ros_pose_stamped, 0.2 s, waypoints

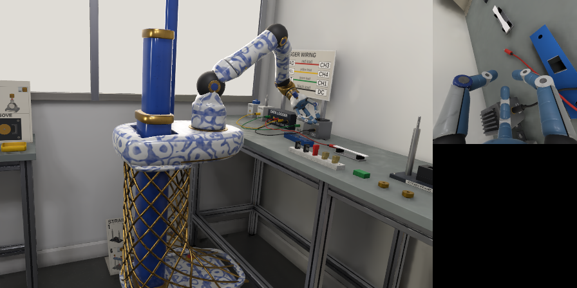R 569 -40 952, 22 -77 -60, -19 57 -80, 30, tips 0 -23 146, 20 12 147, -19 12 146. Base. Camera -555 -1274 1190, 45 86 -23, 89 -44 7
pose: {position: {x: 0.5693, y: -0.0397, z: 0.9519}, orientation: {x: -0.136, y: 0.884, z: -0.445, w: 0.054}}
gripper: {position: 0.0296}
thumb: {thumb_x: 0.0000, thumb_y: -0.0232, thumb_z: 0.1462}
index: {index_x: 0.0198, index_y: 0.0116, index_z: 0.1468}
middle: {middle_x: -0.0190, middle_y: 0.0115, middle_z: 0.1461}
base: {forward: 0.0000, left: 0.0000, turn_left: 0.000}

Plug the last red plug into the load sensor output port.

pose: {position: {x: 0.5714, y: -0.0988, z: 0.9179}, orientation: {x: -0.037, y: 0.902, z: -0.430, w: 0.017}}
gripper: {position: 0.0302}
thumb: {thumb_x: 0.0000, thumb_y: -0.0239, thumb_z: 0.1464}
index: {index_x: 0.0205, index_y: 0.0118, index_z: 0.1467}
middle: {middle_x: -0.0188, middle_y: 0.0118, middle_z: 0.1459}
base: {forward: 0.0000, left: -0.0001, turn_left: 0.000}
